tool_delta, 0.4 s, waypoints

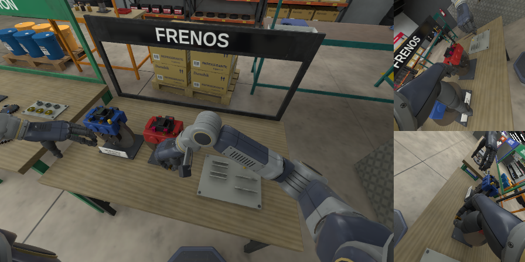R -89 503 275, 1 100 -1, -97 1 23, 0, tips 15 37 124, 16 58 125, 7 45 63, -10 42 56, -22 42 51. L -411 466 325, 13 99 11, -92 16 -35, 96, tips 15 12 123, 21 -106 124, 4 -106 125, -13 -107 122, -28 -104 102. Base. Head 0 49. Camera 742, 0 75 66, 100 0 0

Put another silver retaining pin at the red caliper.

R478606477499500500500t501514496i502486495m500500500r500500500l501499501 L500500500 B500500500
